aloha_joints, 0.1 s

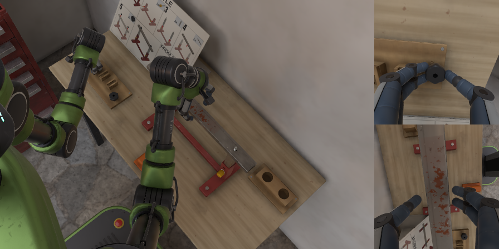R joints -43 29 98 -34 -99 -155, 530 86 260, 0 -20 -98, -100 0 0, 53, tips 0 -36 145, 12 35 147, -12 35 146. L joints 38 7 92 -32 -74 -126, 421 559 37, 0 0 -100, 0 100 0, 26, tips 0 21 145, 12 -22 146, -12 -21 146. Torso joints 670. Base. Camera 143 -264 1270, 30 29 -91, 76 -65 4
[0.665, 0.131, 1.599, -0.555, -1.293, -2.199, 0.20, 0.000, 0.021, 0.145, 0.012, -0.022, 0.146, -0.012, -0.021, 0.146, -0.748, 0.513, 1.704, -0.592, -1.728, -2.707, 0.42, 0.000, -0.036, 0.145, 0.012, 0.035, 0.147, -0.012, 0.035, 0.146, 0.670, 0.000, 0.000, 0.000]

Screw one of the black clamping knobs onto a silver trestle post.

[0.666, 0.130, 1.616, -0.552, -1.306, -2.209, 0.09, 0.000, 0.007, 0.139, 0.012, -0.011, 0.142, -0.012, -0.010, 0.143, -0.749, 0.520, 1.711, -0.593, -1.740, -2.714, 0.42, 0.000, -0.036, 0.145, 0.012, 0.035, 0.147, -0.012, 0.034, 0.146, 0.690, 0.000, 0.000, 0.000]
